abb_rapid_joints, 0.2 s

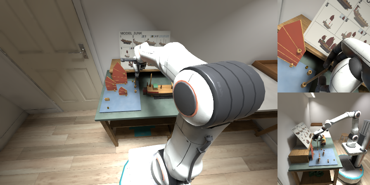R joints -6 3 108 -18 32 11, 671 74 165, 9 5 -100, 99 -8 8, 12, tips 24 43 155, 25 91 156, 9 62 106, -14 57 93, -30 55 85. Torso joints 382. Base. Head -8 47. Camera 20 145 648, 67 -10 -73, -14 -99 0
MoveAbsJ [-6.3,3.3,107.6,-18.4,32.2,10.7], vmax, fine, tool0;
g_MoveTo 11.6;
Set_thumb [24.2,43.2,154.5];
Set_index [24.6,90.5,156.3];
Set_middle [9.0,61.7,105.7];
Set_ring [-13.6,57.0,93.3];
Set_little [-30.5,55.1,84.8];
Set_torso [382.1];
Set_base [0.0,0.0,0.0];
Set_head [-8.0,47.1];

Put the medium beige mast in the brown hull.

MoveAbsJ [-6.3,3.3,107.6,-18.4,32.2,10.8], vmax, fine, tool0;
g_MoveTo 10.3;
Set_thumb [24.2,45.6,154.5];
Set_index [24.5,88.0,156.2];
Set_middle [8.7,61.9,106.3];
Set_ring [-13.7,57.0,93.3];
Set_little [-30.2,55.0,84.7];
Set_base [0.0,-0.2,0.0];
